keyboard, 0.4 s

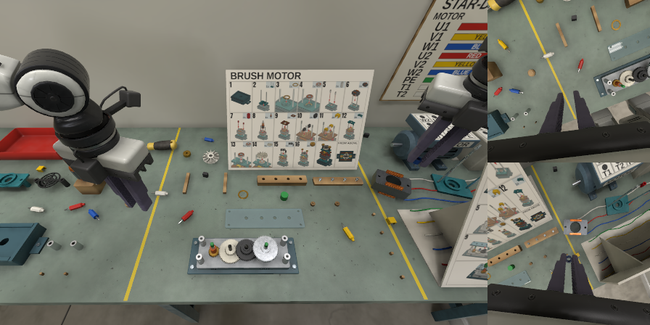R 373 323 305, 7 99 10, 83 0 -56, 13. L -219 379 231, 0 100 0, 97 0 -25, 22. Base. Head 0 48. Camera 530, 0 74 67, 100 0 0

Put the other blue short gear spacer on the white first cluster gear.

R> a104 f28 s34 q9 x12
